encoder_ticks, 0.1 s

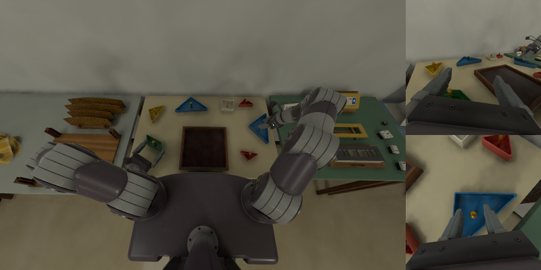R joints 32 55 26 69 50 37 54, 512 -352 60, 30 37 -88, 77 -64 -1, 46. L joints 71 55 54 97 -97 -82 149, 315 254 126, 87 -48 -7, -49 -87 -10, 94. Torso joints 771. Base. Camera 7 1 829, 48 1 -88, 2 -100 0
2418,2673,2345,2838,2622,2475,2665,46,2857,2672,2665,3147,939,1115,3742,94,771,0,0,2048

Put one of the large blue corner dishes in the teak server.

2417,2689,2349,2826,2632,2467,2655,46,2858,2672,2665,3147,938,1115,3742,94,771,0,0,2048
